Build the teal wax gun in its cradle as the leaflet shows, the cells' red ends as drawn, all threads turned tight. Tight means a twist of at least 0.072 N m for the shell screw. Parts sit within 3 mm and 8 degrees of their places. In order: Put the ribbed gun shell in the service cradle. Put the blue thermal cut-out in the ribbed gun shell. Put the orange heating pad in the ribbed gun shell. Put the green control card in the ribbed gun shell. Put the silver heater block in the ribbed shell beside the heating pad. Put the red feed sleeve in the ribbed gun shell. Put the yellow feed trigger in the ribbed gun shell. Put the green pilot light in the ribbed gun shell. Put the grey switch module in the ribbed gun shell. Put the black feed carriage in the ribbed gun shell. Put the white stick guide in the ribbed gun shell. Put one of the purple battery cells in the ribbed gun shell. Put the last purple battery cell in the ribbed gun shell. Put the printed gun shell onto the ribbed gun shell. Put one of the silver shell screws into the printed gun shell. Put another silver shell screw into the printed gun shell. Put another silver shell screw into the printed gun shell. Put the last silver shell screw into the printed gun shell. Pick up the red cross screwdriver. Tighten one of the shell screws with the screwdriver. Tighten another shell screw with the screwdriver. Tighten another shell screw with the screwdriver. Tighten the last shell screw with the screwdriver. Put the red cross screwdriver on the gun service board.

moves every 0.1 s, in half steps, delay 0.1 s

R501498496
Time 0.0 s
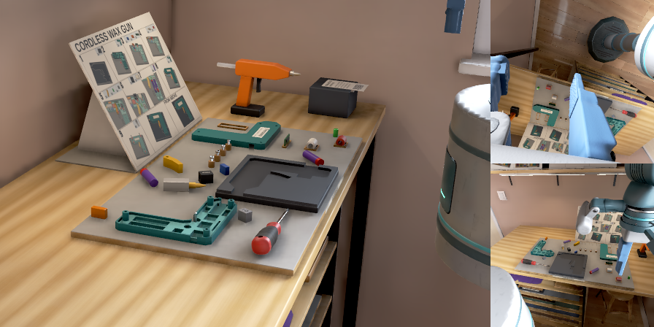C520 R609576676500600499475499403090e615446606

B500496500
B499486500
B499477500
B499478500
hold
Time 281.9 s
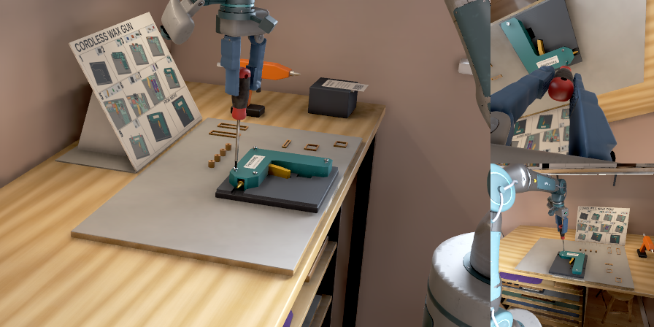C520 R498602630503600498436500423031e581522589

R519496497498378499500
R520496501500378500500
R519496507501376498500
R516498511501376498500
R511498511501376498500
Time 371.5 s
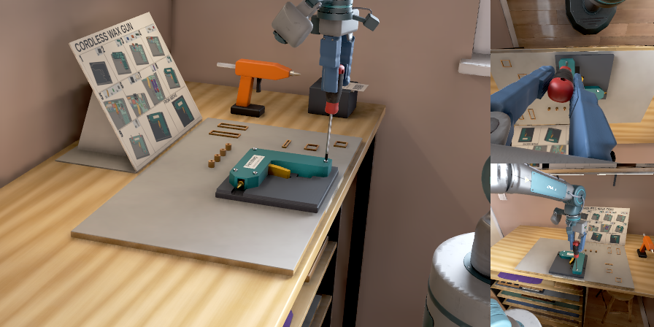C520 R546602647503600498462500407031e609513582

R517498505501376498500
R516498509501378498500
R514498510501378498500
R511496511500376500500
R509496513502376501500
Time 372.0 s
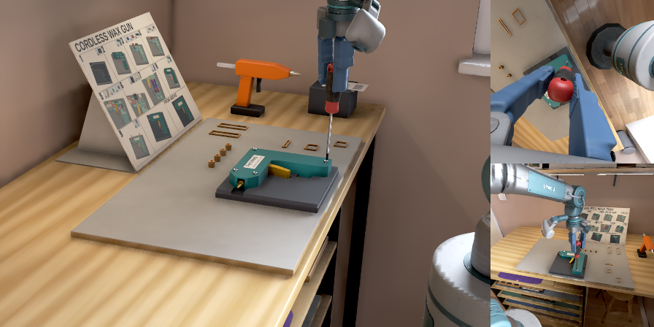C520 R549602649503600501564499423031e610512581

R505498512502376501500
R502500509502384501500
R501502502502424501500
R502504494500478500500
R500504485501544498500
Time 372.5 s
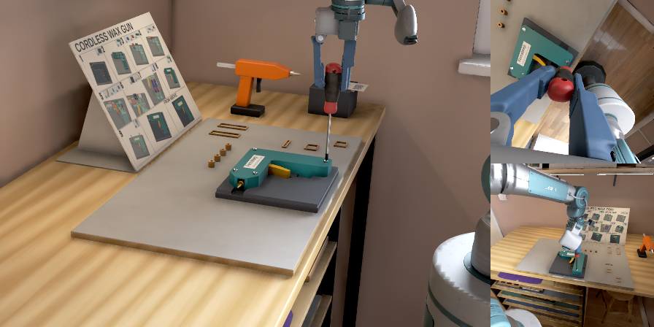C520 R550602652500600503600500501031e611512581

R497504481498592499500
R495504480498618499500
R493504481498624501500
R490504485498626501500
R489504489497626503500
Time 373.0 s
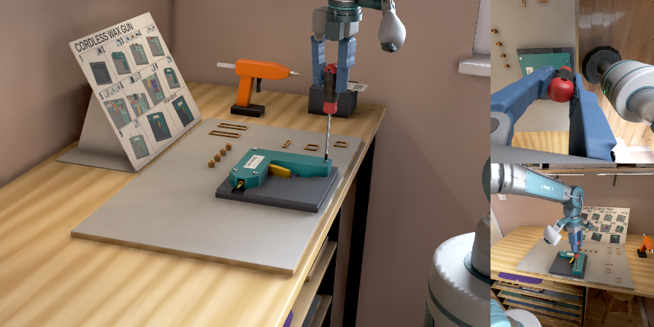C520 R548602648504600503567500426031e610512581

R486504492497624503500
R485504494499624502500
R484504498499624502500
R485504502501626504500
R488504507501626504500
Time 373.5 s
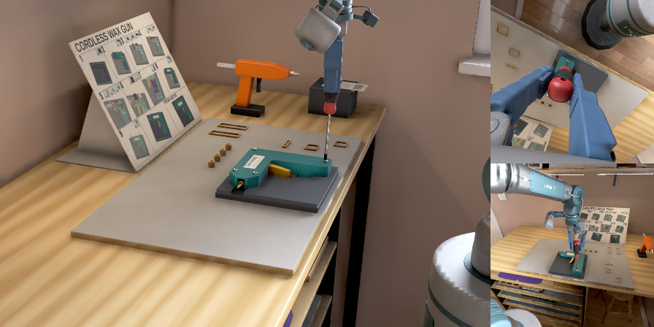C520 R545602647505600499467501406031e607513584

R489504509501626502500
R490504512501624502500
R494504513502624501500
R499504512502626501500
R502504509502618501500
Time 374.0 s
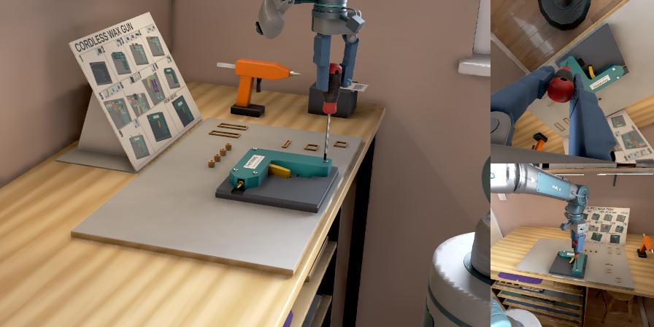C520 R542603650501600496401501485031e605514586

R503504503502578501500
R502504499
hold
hold
R505504504498540499500
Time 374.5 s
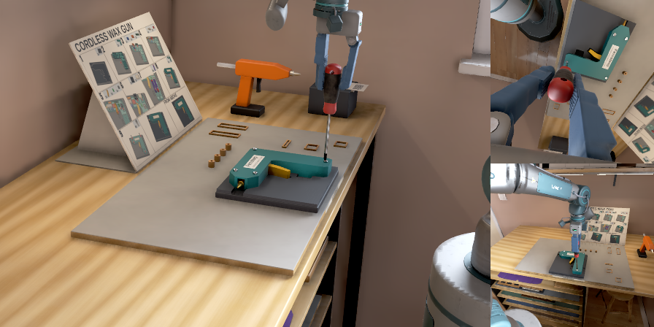C520 R542603652500600498404500529031e605514586

R507502510498580499500
R509502511500602500500
R507498506502594501500
R506498502502560499500
hold
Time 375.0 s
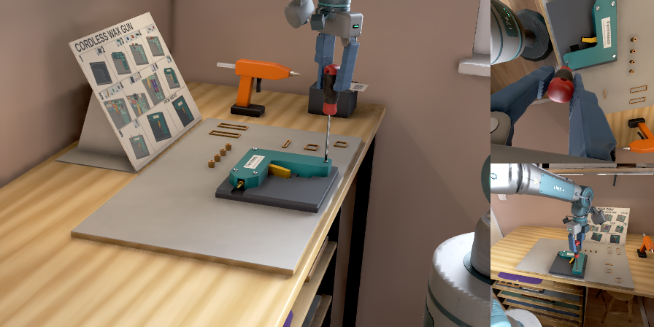C520 R543603654498600498443501582031e606514586

R501498498500504500500
hold
hold
R508498500500538500500
R513500504500576500500
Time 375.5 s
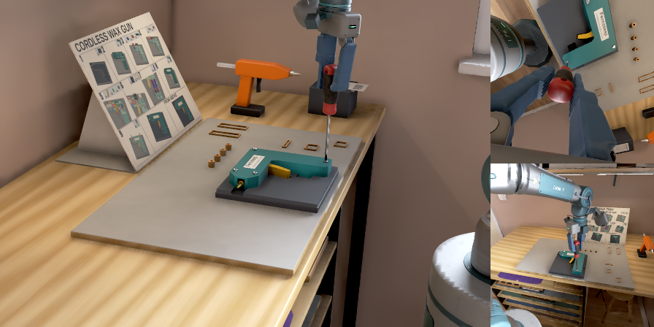C520 R543603654498600498448501585031e606514586

R516500502500598500500
R513498499501592498500
R507498498501560498500
hold
hold
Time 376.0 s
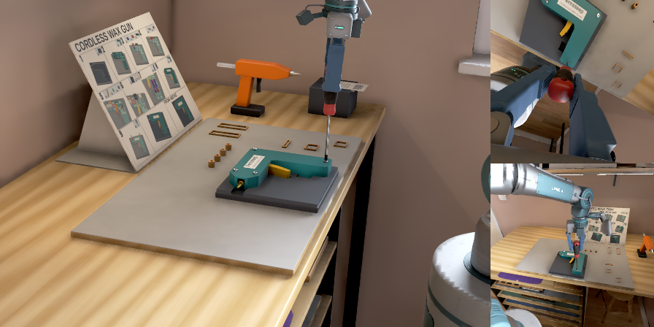C520 R546603655497600500513500599031e608513585

hold
R501498496500488500500
R501496496500480500500
R501494498500484500500
R501488498
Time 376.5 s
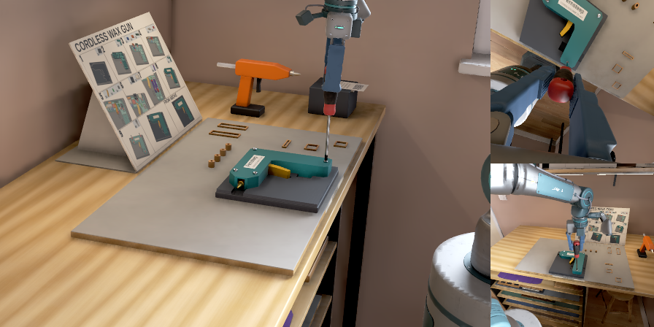C520 R545603655497600500504500600031e608513585

R501482496
R501480496500492500500
R495482495500454500500
R490484493500414500500
R486488490500390500500
